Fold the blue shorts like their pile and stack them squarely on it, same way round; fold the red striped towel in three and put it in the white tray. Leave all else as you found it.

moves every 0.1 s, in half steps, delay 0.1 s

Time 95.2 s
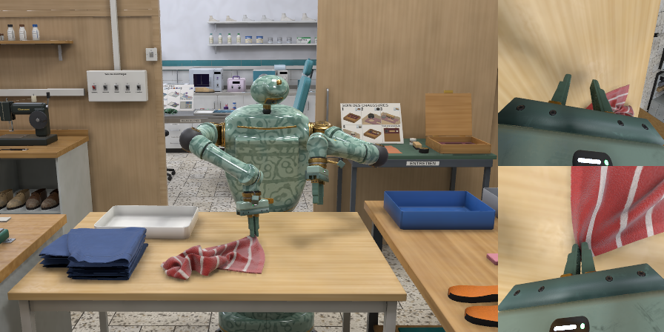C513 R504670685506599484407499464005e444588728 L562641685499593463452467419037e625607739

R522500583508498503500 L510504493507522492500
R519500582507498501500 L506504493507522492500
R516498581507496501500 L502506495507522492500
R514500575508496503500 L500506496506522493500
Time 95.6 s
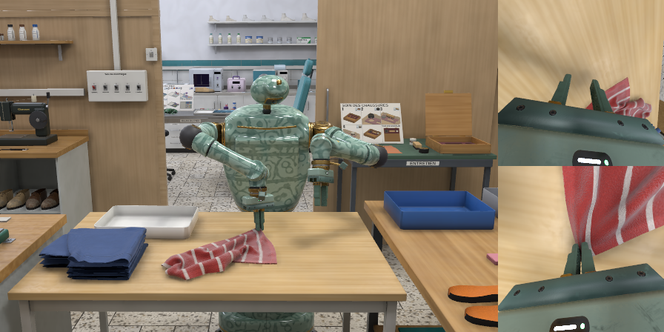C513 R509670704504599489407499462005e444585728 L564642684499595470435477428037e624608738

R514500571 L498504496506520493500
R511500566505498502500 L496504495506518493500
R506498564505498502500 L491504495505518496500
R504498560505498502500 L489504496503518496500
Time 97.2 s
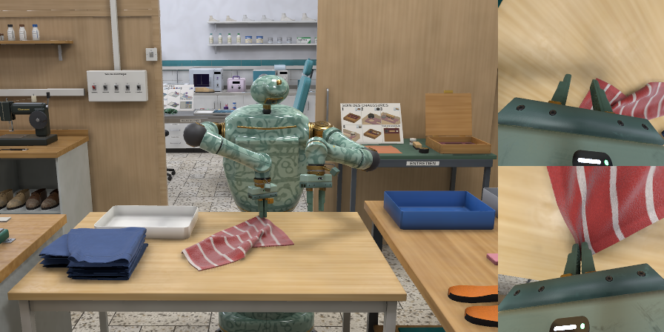C513 R512670737501600497409500458005e448583728 L559646681500598480412490453037e616610734

L475508499504506500500
L449518495510512498500
L430530493514518498500
L421542493516520497500
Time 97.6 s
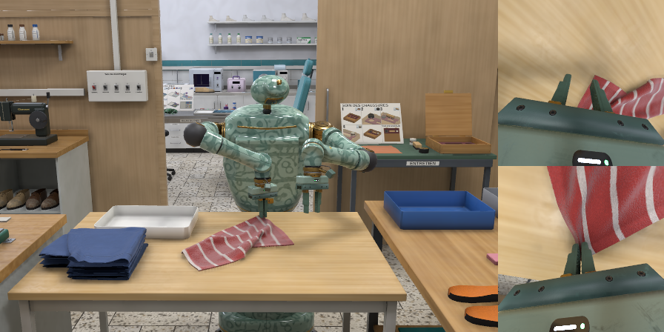C513 R513670737501600497409500458005e448583728 L554648680499599483410492456037e611611731

L422554495516520497500
L429558496515520499500
L444556498512518501500
L459552497507514501500
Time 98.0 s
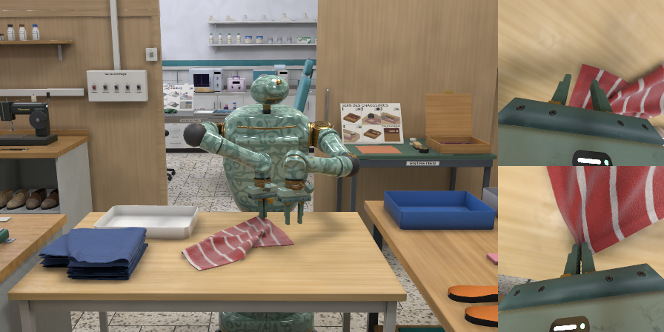C513 R512670737501600497409500458005e448583728 L536660679500600498404499471037e590616727

L478530500503508501500
L494510501500502500500
hold
hold
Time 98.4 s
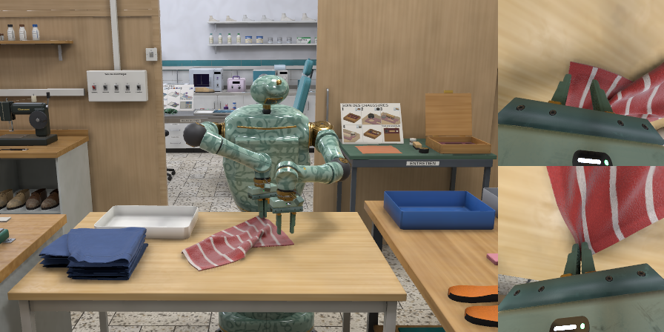C513 R512670737501600497409500458005e448583728 L532666679500600500403500476037e586618727

hold
L499518503500498500500
L500538504500496500500
L500546504500496500500
L502542504500496500500
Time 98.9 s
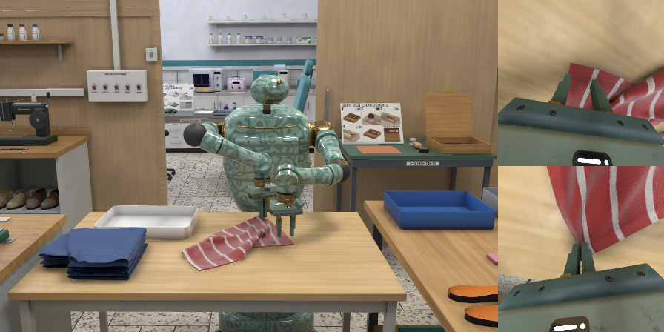C513 R512670737501600497409500458005e448583728 L532671679500600500403500474037e586622728

L502526504
hold
hold
hold
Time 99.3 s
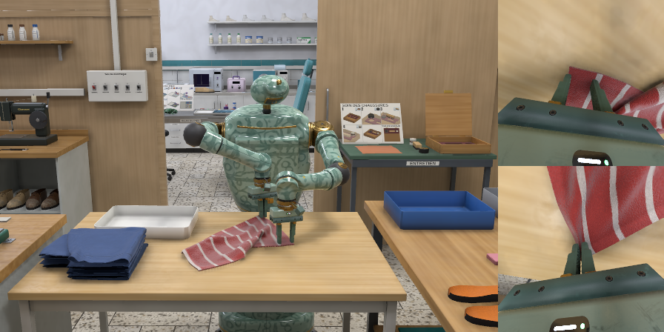C513 R512670737501600497409500458005e448583728 L532675679500600500404500473037e586624729

L501506502500500500490
L501506502500500500490
L501506502500500500496
R500500500
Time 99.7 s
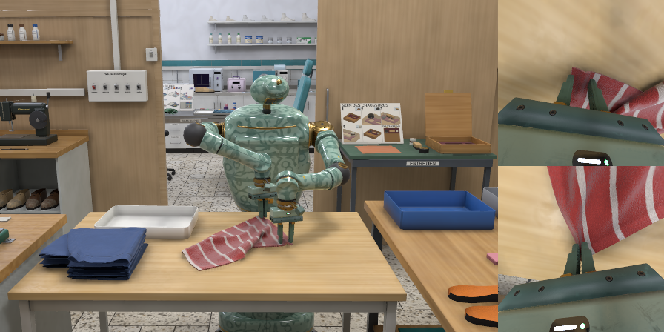C513 R512670737501600497409500458005e448583728 L532675679500600500404500473024e586624729

hold
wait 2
L501506502502500499490
hold
hold
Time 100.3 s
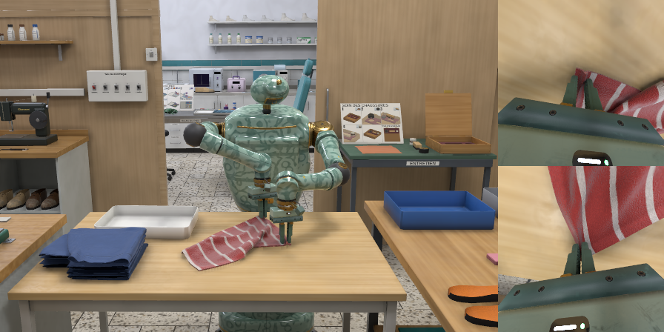C513 R512670737501600497409500458005e448583728 L532675680500600500404500473014e586624729

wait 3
L501506502500500500493
L501506502500500500493
hold
hold
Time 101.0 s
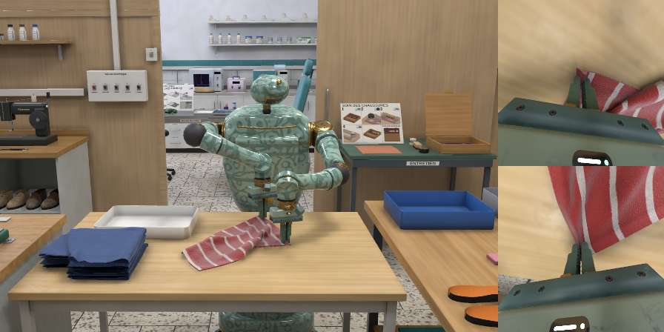C513 R512670737501600497409500458005e448583728 L532675680500600500404500473006e586624729

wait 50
R495486498499498503500 L505484502501492502500
R491474495500498504500 L509462500499486503500
R488466494500498504500 L511448499497484504500
R488464493500496504500 L510444502500484504500
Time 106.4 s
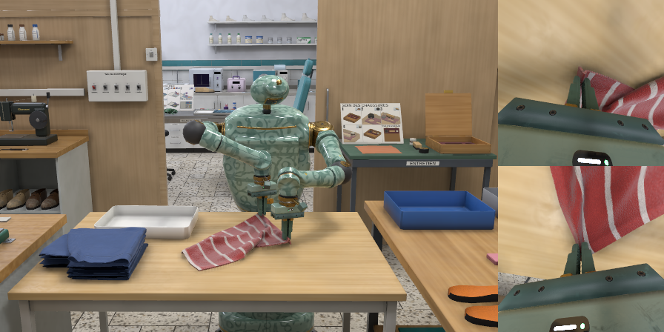C513 R511666736499600497410498457005e448581729 L533670679499600499406498467005e588622728

R486462489501496506500 L510444502500484504500
R487462486501496506500 L512444501498482505500
R484458485499490507500 L516446501498480505500
R482454482495482509500 L519446502496478506500
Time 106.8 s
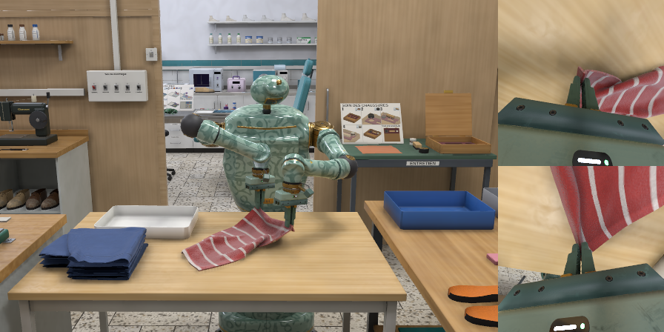C513 R508657733495600497412494453005e445573731 L536657679495600497412494453005e595614727

R480448476494478510500 L521444501494478507500
R478444473493476508500 L521442503494476510500
R474440468494474510500 L523442502494474510500
R474436464492472511500 L525440501494472510500
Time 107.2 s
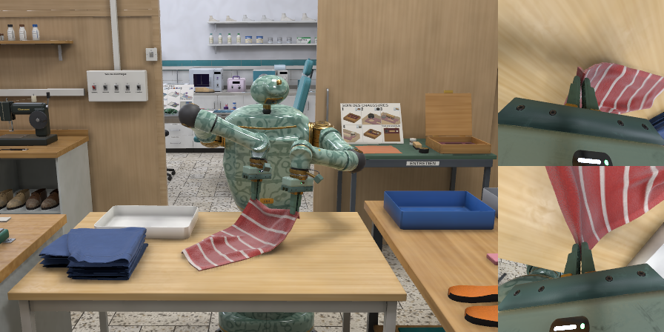C513 R504647728490599492421487440005e443566734 L540646680490599491421487440005e601610728

R478432457490472511500 L524436500492472511500
R478430453488470512500 L523430498490470511500
R479426446485470511500 L522426494487470510500
R482422442483470510500 L519422493485470510500
